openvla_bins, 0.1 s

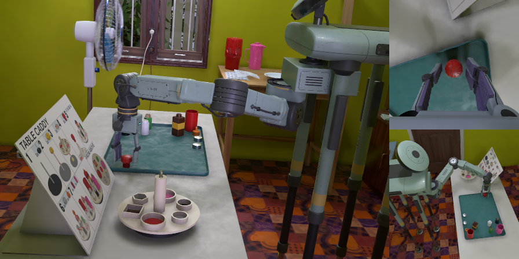R -227 89 1457, -7 95 31, -96 -16 24, 53. Base. Camera 1401, 7 -95 -31

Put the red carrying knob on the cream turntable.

128 129 128 128 128 128 112 128 128 128
